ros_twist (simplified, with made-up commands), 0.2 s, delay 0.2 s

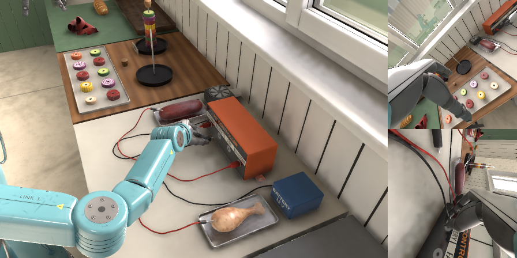R 740 -89 52, 77 -4 -63, 6 100 0, 2, tips 15 35 125, 16 59 126, 6 45 63. L 398 405 336, 0 0 -100, -100 0 0, 96, tips 15 12 123, 21 -106 124, 4 -106 125. Base. Camera 410 -749 731, 31 69 -65, 91 -41 0

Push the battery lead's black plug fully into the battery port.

right_twist: {linear: {x: 0.048, y: 0.000, z: 0.000}, angular: {x: 0.00, y: 0.00, z: 0.00}}
right_gripper: {position: 0.000}
right_thumb: {thumb_x: 0.010, thumb_y: 0.066, thumb_z: -0.040}
right_index: {index_x: 0.015, index_y: -0.066, index_z: -0.043}
right_middle: {middle_x: 0.000, middle_y: -0.005, middle_z: 0.006}
left_twist: {linear: {x: 0.000, y: 0.000, z: 0.000}, angular: {x: 0.00, y: 0.00, z: 0.00}}
left_gripper: {position: 0.096}
left_thumb: {thumb_x: 0.000, thumb_y: 0.000, thumb_z: 0.000}
left_index: {index_x: 0.000, index_y: 0.000, index_z: 0.000}
left_middle: {middle_x: 0.000, middle_y: 0.000, middle_z: 0.000}
cmd_vel: {linear: {x: 0.000, y: 0.000}, angular: {z: 0.00}}
